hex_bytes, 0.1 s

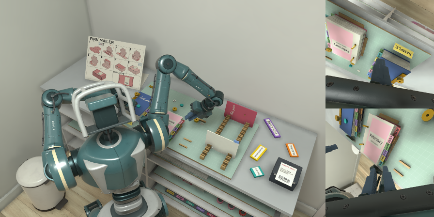R 144 1060 1039, -60 79 13, 80 58 15, 16. L -159 1087 1109, 32 91 27, -90 20 38, 0. Base. Camera 1233, 0 69 72, 100 -1 0

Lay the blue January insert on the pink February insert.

7B58367817B079D745DB0800800800800800800FFF800800800
